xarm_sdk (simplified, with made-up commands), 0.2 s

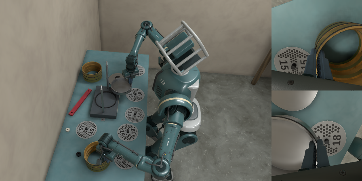R 314 -210 110, 0 -1 -100, -87 -50 1, 4. L 398 400 90, 1 1 -100, 87 -50 0, 5. Base. Camera 265 1007 1353, 0 -67 -74, -100 -6 5
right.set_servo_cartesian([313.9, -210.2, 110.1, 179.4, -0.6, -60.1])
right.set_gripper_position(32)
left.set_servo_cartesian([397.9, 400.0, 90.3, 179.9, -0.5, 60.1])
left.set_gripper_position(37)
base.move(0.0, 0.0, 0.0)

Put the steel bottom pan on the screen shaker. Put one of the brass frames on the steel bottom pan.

right.set_servo_cartesian([333.9, -161.9, 114.1, 180.4, -0.1, -60.1])
right.set_gripper_position(0)
left.set_servo_cartesian([398.0, 400.2, 90.1, 179.9, -0.5, 60.1])
left.set_gripper_position(0)
base.move(0.0, 0.1, 0.0)
